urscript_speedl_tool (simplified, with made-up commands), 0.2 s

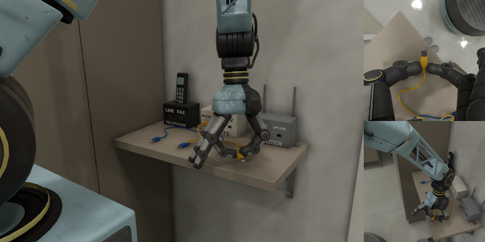R 127 302 687, 1 98 -17, -98 -2 -18, 6, tips 0 -17 157, 30 106 171, 0 13 159, -30 106 172. Camera 329, -1 29 96, 100 3 0

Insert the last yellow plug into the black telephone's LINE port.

speedl(in_tool([0.021, 0.084, -0.064, -0.08, -0.43, 1.26]), a=5)
rq_move(255)
set_thumb([0.000, 0.000, 0.000])
set_index([0.000, -0.022, 0.012])
set_middle([0.000, 0.000, 0.000])
set_ring([0.000, 0.000, 0.000])
